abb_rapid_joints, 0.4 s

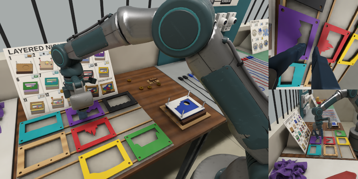R joints -51 41 77 6 71 -58, 398 486 52, -17 -5 -98, -94 -28 18, 24. Torso joints 30. Base. Camera -65 399 503, 78 -21 -59, -22 -97 5
MoveAbsJ [-50.7,40.5,77.4,6.0,70.7,-58.1], vmax, fine, tool0;
g_MoveTo 23.8;
Set_torso [29.7];
Set_base [0.0,0.0,0.0];

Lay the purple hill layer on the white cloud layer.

MoveAbsJ [-51.0,42.2,79.0,6.1,67.2,-58.1], vmax, fine, tool0;
Set_base [-0.2,-0.1,0.0];
